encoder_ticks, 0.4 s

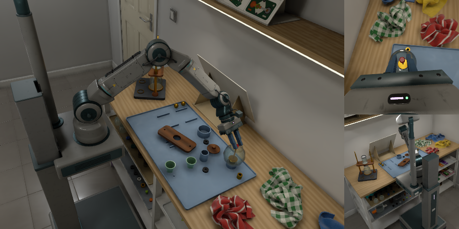R joints 11 48 -19 86 -43 31 -87, 619 -381 149, 11 -66 -74, -99 -17 1, 26. Torso joints 602. Base. Camera -140 -964 1024, 43 65 -63, 86 -51 7
2173,2596,1827,3032,1556,2402,1062,26,602,0,0,2048

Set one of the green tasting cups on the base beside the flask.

2173,2585,1830,3035,1557,2409,1056,26,602,0,0,2048
